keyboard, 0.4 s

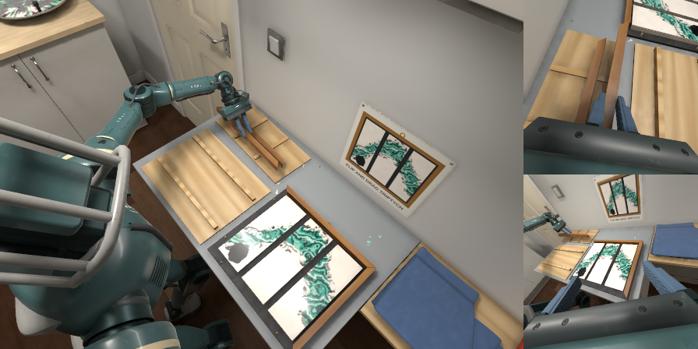R 74 652 -13, 24 48 84, 94 12 -33, 110. L -65 863 779, 39 78 -50, -79 0 -62, 19. Base. Camera 958, 0 83 56, 100 1 0

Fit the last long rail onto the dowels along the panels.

L> d1 r8 s66 x19
